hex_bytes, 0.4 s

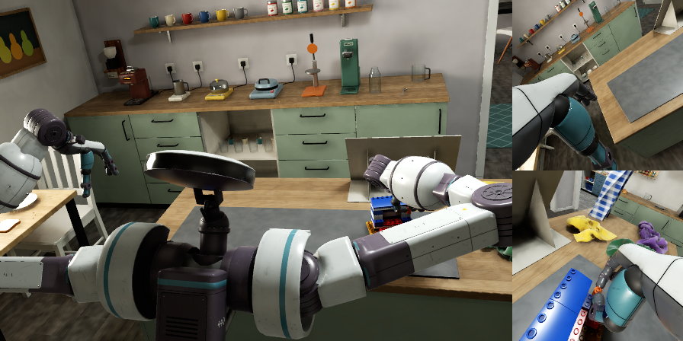R 420 869 1380, 0 97 26, 100 0 0, 2, tips 24 41 133, 27 71 135, 9 55 79. L -558 567 1276, 0 100 0, -29 0 -96, 119, tips 21 14 152, 30 -130 154, 6 -130 154. Base. Camera 962, -5 42 90, 99 13 0

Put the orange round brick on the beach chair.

7DA802892800800800FFF800800800800800800800800800800800800800800800000800800800800800800800800800800800800
